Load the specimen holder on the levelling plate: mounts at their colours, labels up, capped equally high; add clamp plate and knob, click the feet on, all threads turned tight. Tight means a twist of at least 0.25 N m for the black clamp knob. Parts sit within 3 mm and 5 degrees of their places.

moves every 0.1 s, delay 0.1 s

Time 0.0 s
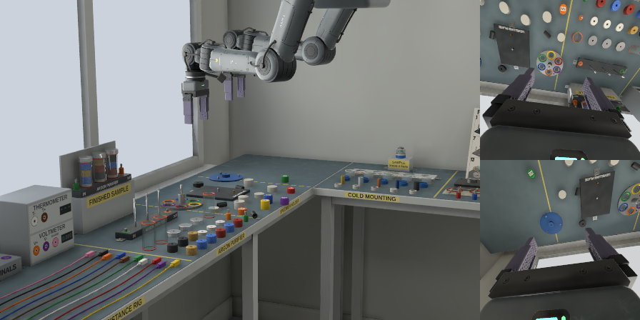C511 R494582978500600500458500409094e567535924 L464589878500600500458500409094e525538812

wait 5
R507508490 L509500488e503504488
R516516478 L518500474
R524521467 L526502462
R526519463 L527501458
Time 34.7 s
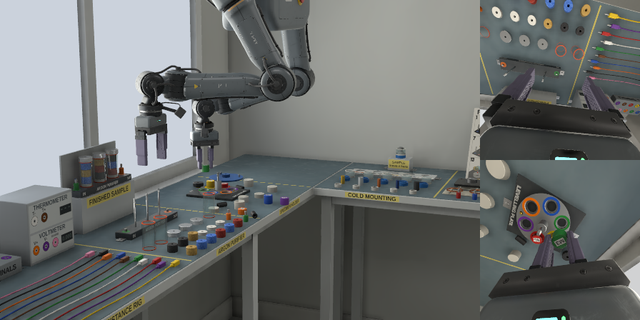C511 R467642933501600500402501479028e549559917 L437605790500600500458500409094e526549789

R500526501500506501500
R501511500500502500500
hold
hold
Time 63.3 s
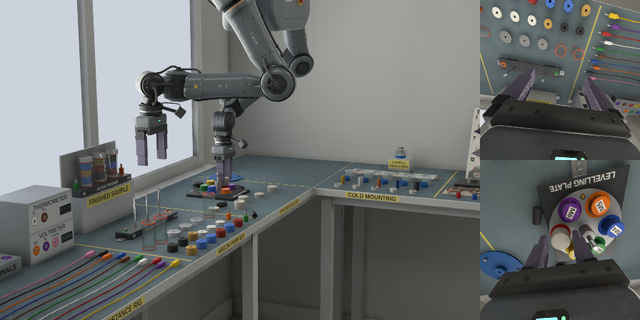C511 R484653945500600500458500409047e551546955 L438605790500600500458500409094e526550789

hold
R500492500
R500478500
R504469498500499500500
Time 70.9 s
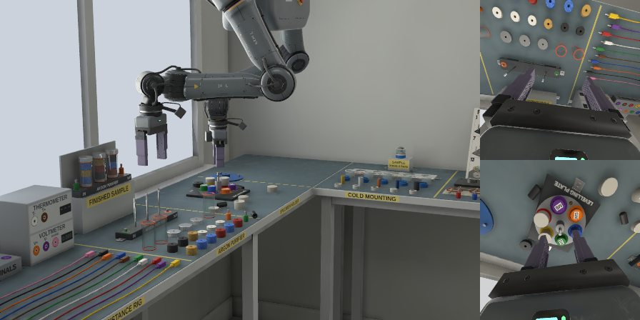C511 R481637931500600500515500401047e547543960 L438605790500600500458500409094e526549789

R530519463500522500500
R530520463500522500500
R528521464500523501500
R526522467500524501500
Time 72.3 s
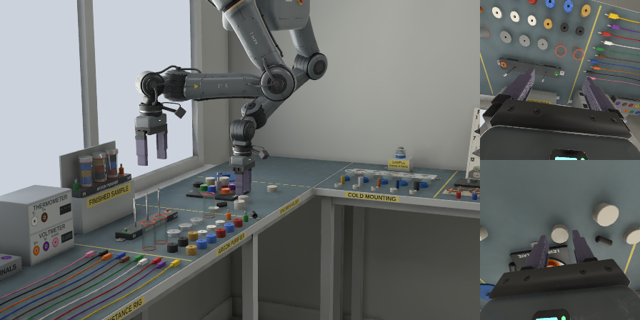C511 R501655905500600500459500409047e562548945 L438605790500600500458500409094e526549789

R499513501
R499510500
R500506499
hold
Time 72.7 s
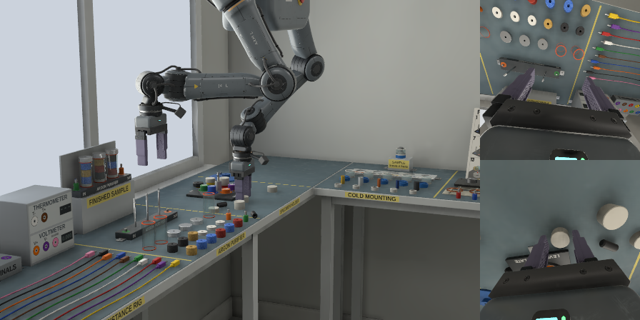C511 R501660906500600500459501409047e559549945 L438605790500600500458500409094e526549789

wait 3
R500500500500500500460
R500500500500500500460
R500500500500500500460
hold
hold
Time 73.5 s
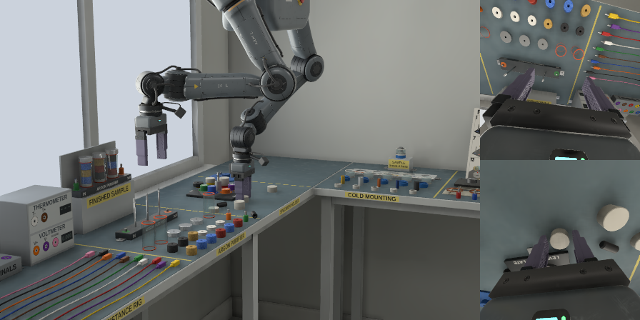C511 R501661905500600500459500409047e559550944 L438605790500600500458500409094e526549789

R500500500500500500465
R499498501500501500500
R495489504500502500500
R489480509500505500500
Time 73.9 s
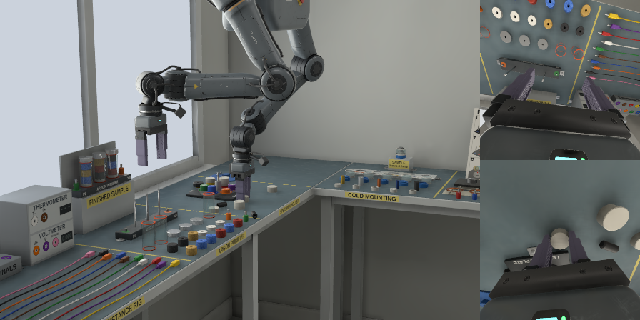C511 R501661906500600500458500409034e559549944 L438605790500600500458500409094e526549789

R479474515500514500500
R471473521500521500500
R468473523500522500500
R468474524500521500500e495511478
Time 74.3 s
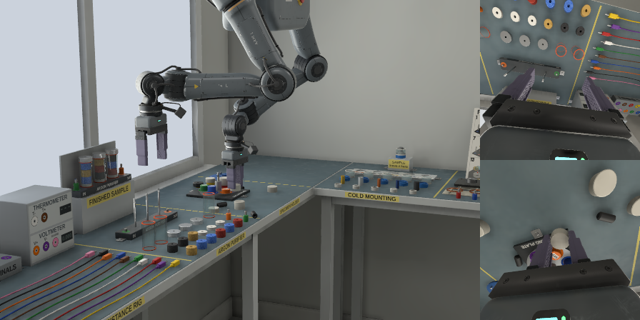C511 R493650912500600500441500419034e562550942 L438605790500600500458500409094e526549789

R468475525500520500500e489513474
R467476525500520500500e483515468
R467482525500523500500e476514468
R467493525501526500500
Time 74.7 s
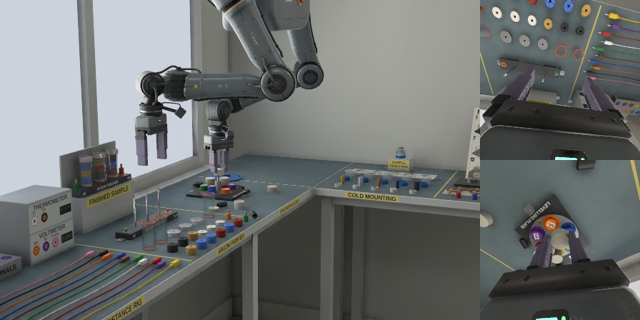C511 R477638924500600499416500445034e555557926 L438605790500600500458500409094e526549789

R473512520501528500500
R483528513500527500500
R492532507500520500500
R497526503501512501500
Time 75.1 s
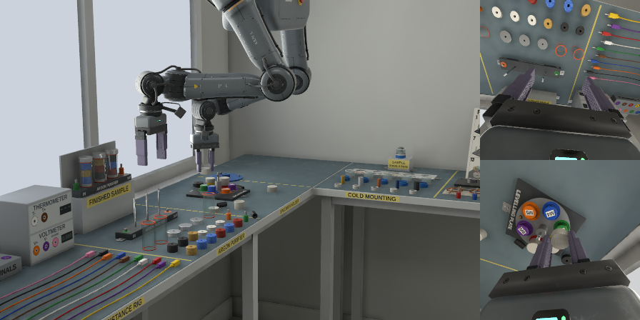C511 R467643931501600499402501479034e547558925 L438605790500600500458500409094e526549789

R500515501501506501500
R501505500
hold
hold
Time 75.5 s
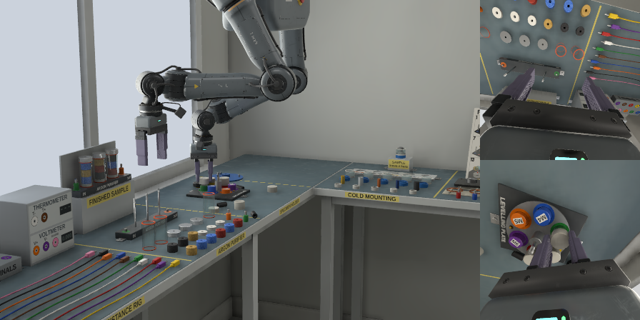C511 R466650932500600500400500491034e546558927 L438605790500600500458500409094e526549789

hold
R501502501
R501504501
R500506501
R500507501
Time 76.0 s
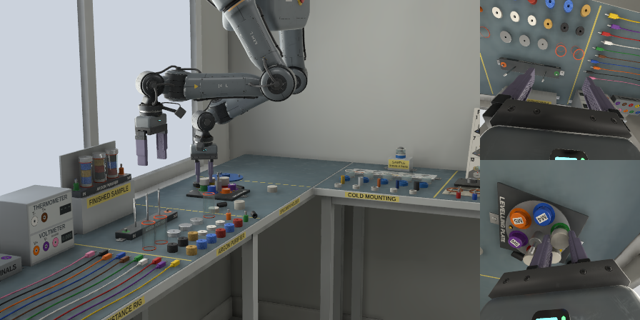C511 R467651932500600500400500490034e546558927 L438605790500600500458500409094e526549789

R500505500
hold
hold
R500501500500500500513
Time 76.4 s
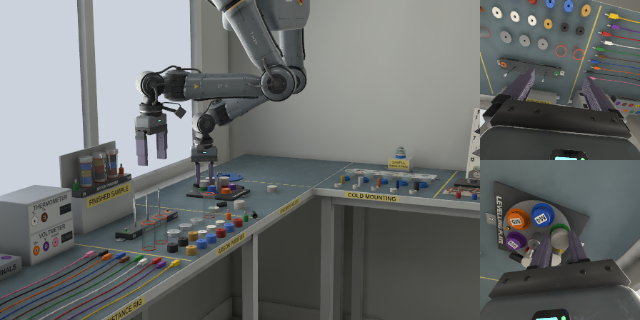C511 R467653932500600500400500490034e545558928 L438605790500600500458500409094e526549789

hold
hold
hold
hold
hold
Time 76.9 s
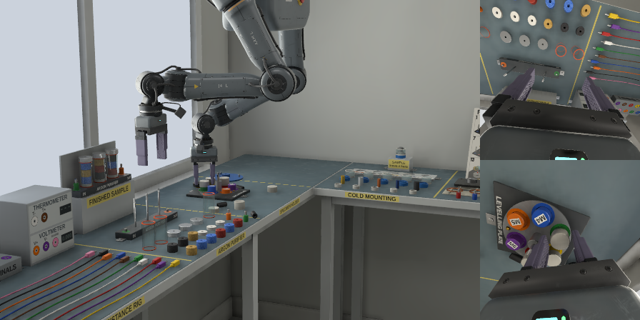C511 R466653932500600500400500491047e545558928 L438605790500600500458500409094e526549789

R500497499
R500486498
R501476493e509500493
R504482477
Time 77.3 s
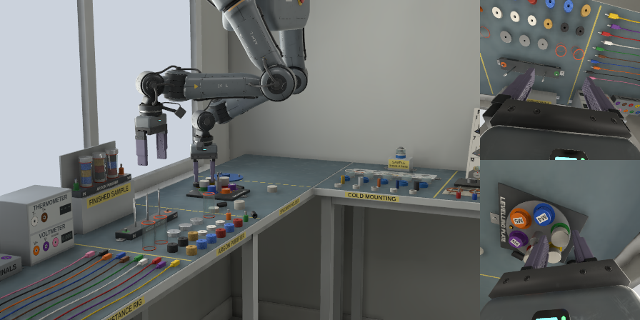C511 R466649932500600500400500490047e546558927 L438605790500600500458500409094e526549789

R507495460
R509504450
R509508450
R508509452
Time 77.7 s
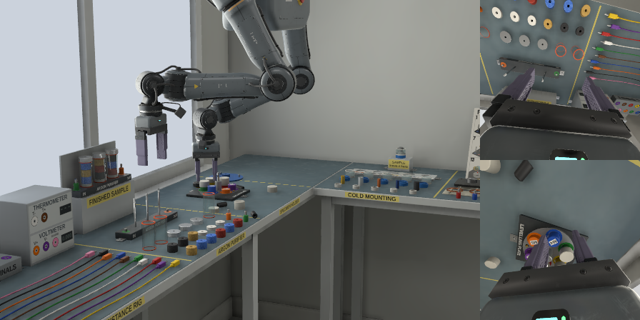C511 R470648911500600500400500491047e551558923 L438605790500600500458500409094e526549789

R508509452
R508509451e494502500
R508509451e491502498
R508509453e489502494
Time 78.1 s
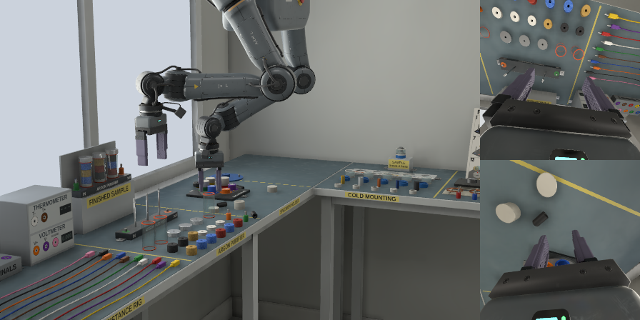C511 R473651892500600501400500490047e550559923 L438605790500600500458500409094e526549789

R508510454
R506511464
R504510475
R502506489
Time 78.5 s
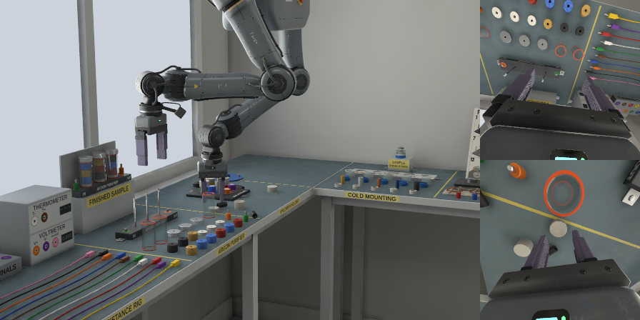C511 R476656875500600500400500491047e544560919 L438605790500600500458500409094e526549789

hold
hold
R500500500
R500501500
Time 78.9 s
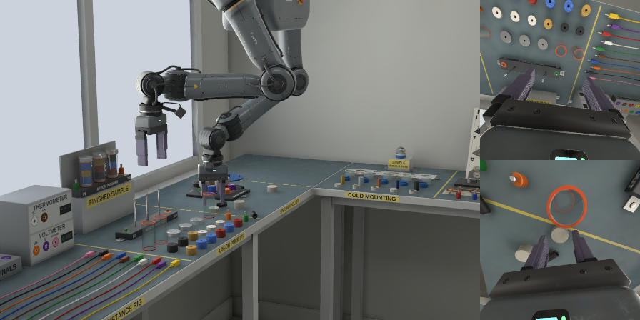C511 R477657873500600500400500491047e543560918 L438605790500600500458500409094e526549789

R500506500
R500512501
R500513500
R500510500
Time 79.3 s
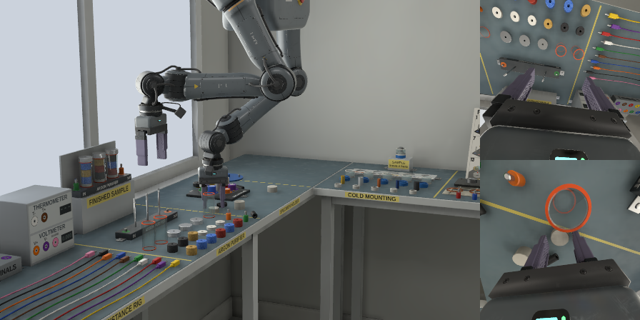C511 R477660873500600500400500491047e542560917 L438605790500600500458500409094e526549789

R500505500
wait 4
R500500500500500500460
R500500500500500500460
R500500500500500500460
hold
hold
hold
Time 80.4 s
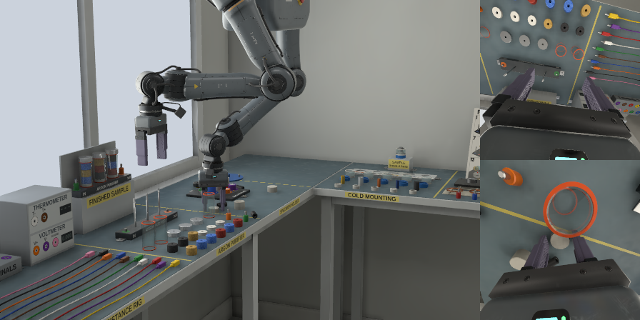C511 R477662873500600500400500491047e541560916 L438605790500600500458500409094e526549789

hold
R500500500500500500461
hold
hold
R500494503500498500500
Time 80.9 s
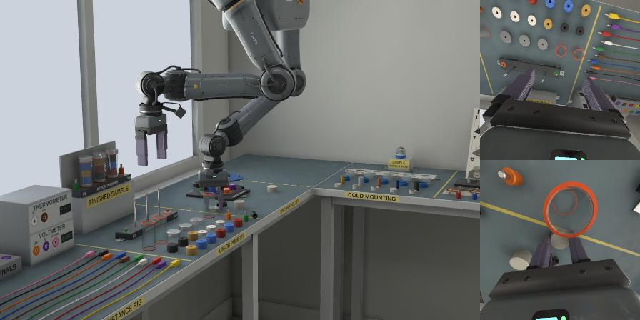C511 R477662873500600500400500491034e541560916 L438605790500600500458500409094e526549789

R499483510500494500500
R499479521500486500500
R498482534500477500500e508496527
R497486543500472500500e505494529
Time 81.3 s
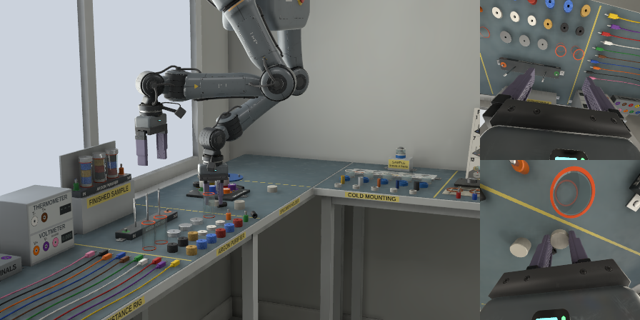C511 R477656878500600500402500479034e544559921 L438605790500600500458500409094e526549789

R496488549500472500500e505493527
R497489549500473499500e503493525
R497490549500473499500
R497491548500472500500
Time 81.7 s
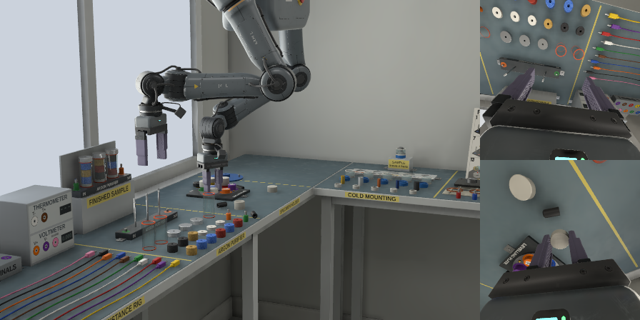C511 R475651898500600500419500441034e546556934 L438605790500600500458500409094e526549789

R497493545500470500500
R498499538500474500500
R498507528500483499500
R499508516500492499500
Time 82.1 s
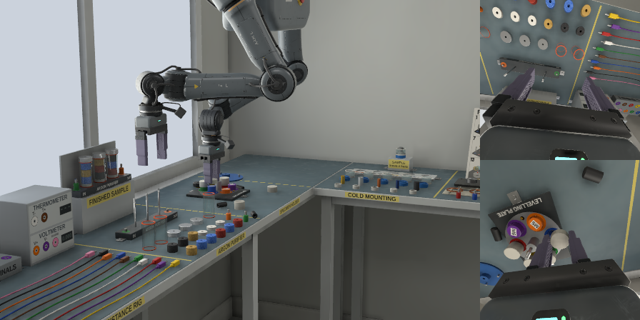C511 R474648918499600500451500413034e544552946 L438605790500600500458500409094e526549789

R499504506
hold
hold
hold
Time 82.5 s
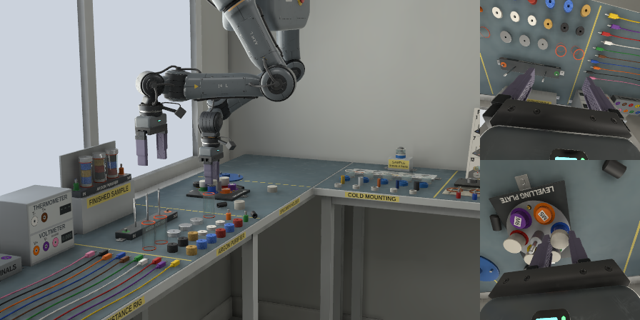C511 R474650922500600500458500409034e543551948 L438605790500600500458500409094e526549789

R500502500
R499504500
R499506499
R500507499500499501500
R500505500
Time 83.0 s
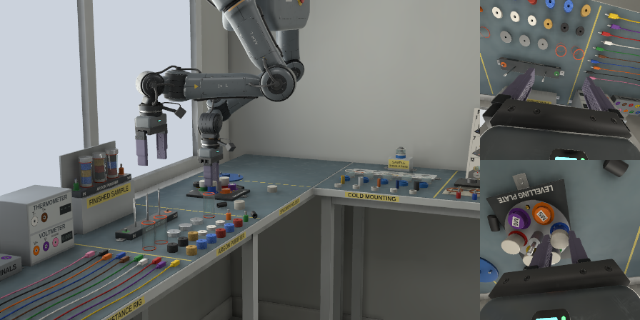C511 R473652922500600500457500409034e542551947 L438605790500600500458500409094e526549789

R500503500500500500500
hold
R500501500
R500501500500500500513
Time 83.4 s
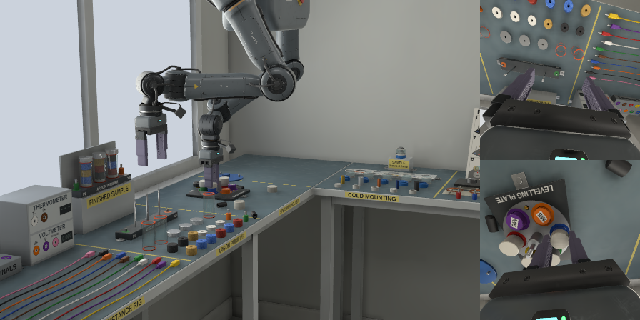C511 R473653922500600500458500409034e542551947 L438605790500600500458500409094e526549789

hold
hold
hold
R500498500
R500486499
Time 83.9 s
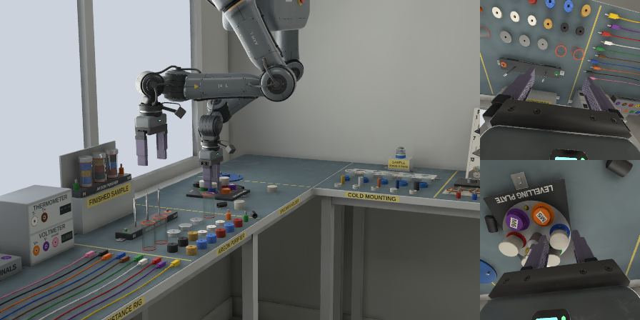C511 R473653922500600501458501409047e541552947 L438605790500600500458500409094e526549789

R503476496500498500500e507497505
R512482482500492500500
R520494467500486500500
R525502459500484500500
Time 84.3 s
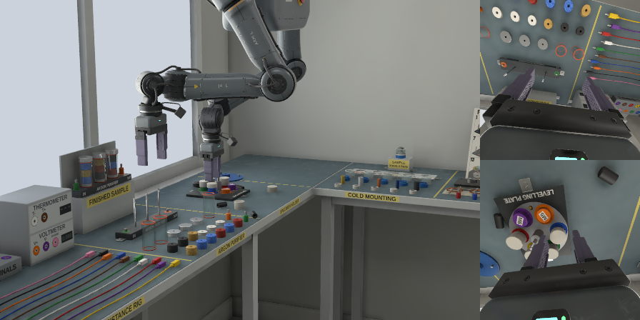C511 R475646919500600501463500407047e544551949 L437605790500600500458500409094e526550789

R526506459500484500500
R525508460500485500500
R524508460499486500500
R524509460499484499500
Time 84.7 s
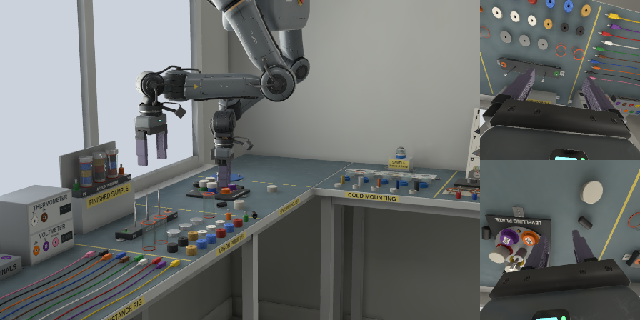C511 R487648901500600501486501401047e547551948 L438605790500600500458500409094e526550789

R524509462500483500500e488503496
R518510470500488500500e488503497
R512510482500495500500
R506506491
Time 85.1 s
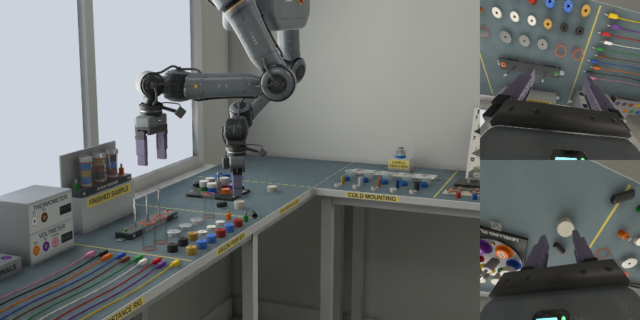C511 R497652885500600500509500400047e543552946 L438605790500600500458500409094e526549788

hold
hold
hold
hold
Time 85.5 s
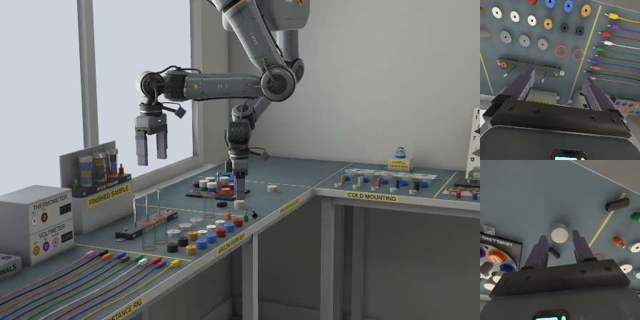C511 R498654882500600500509500400047e542553945 L438605790500600500458500409094e526550789

hold
R499507500
R499513500
R499513500
R500510500
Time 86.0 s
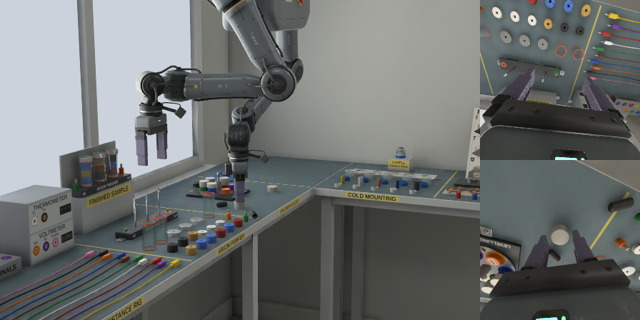C511 R498657882500600500509500400047e541553944 L438605790500600500458500409094e526550789

hold
R499501500
hold
hold
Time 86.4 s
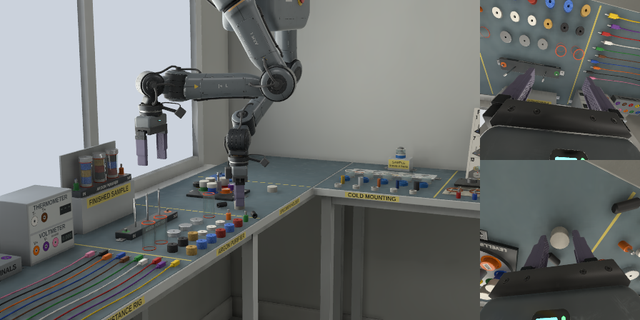C511 R498659882500600500509500400047e540554943 L438605790500600500458500409094e526550789

R500500500500500500460
R500500500500500500460
R500500500500500500460
hold
R500500500500500500465
hold
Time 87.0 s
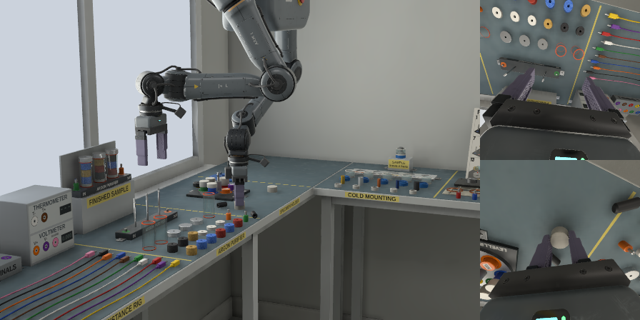C511 R498659882500600500509500400034e540554943 L438605790500600500458500409094e526550789

R500499502500499500500
R497495513500496500500
R492489526500492500500
R488484538500488500500
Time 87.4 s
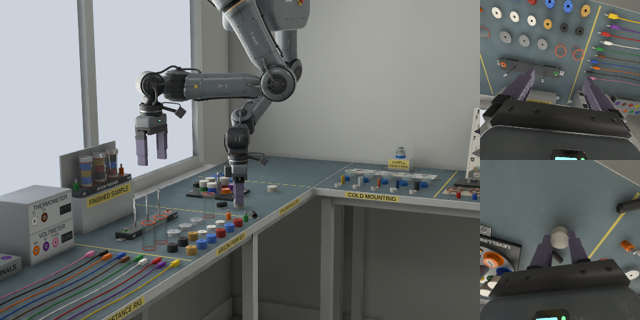C511 R496657888500600500516500401034e541552947 L438605790500600500458500409094e526550789

R488483543500486500500
R488482545500486500500e496482528
R487482545500485499500
R486485546500483499500
